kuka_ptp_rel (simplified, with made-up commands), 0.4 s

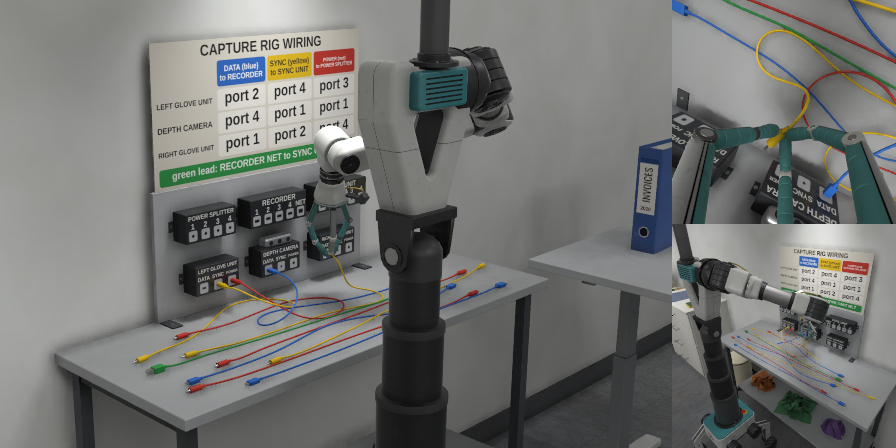R joints 60 58 -89 119 48 -81 -18, 518 -291 119, 21 -16 -97, 11 98 -14, 5, tips 0 -13 198, 4 5 196, -5 5 197. Torso joints 486. Base. Camera -1193 1428 843, 68 -69 -26, -71 -70 1

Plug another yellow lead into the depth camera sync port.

PTP_REL {A1 0.25, A2 -5.76, A3 -1.30, A4 -2.99, A5 -1.10, A6 1.72, A7 -8.42}
GRIP(14.1)
